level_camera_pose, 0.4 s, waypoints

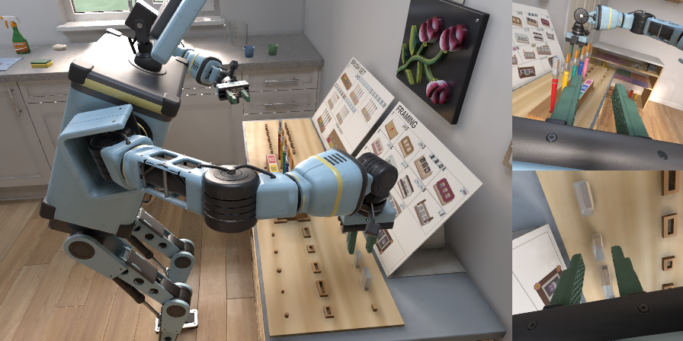R 229 639 630, 0 100 0, -100 0 -8, 33. L -63 493 1183, 33 -4 -94, -94 0 -33, 36. Base. Camera 1559, -1 55 83, 100 2 0
R557660408500600500400500492033 L484623546533496406406500467036 B500500500

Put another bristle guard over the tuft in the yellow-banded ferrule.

R557666408500600500400500492033
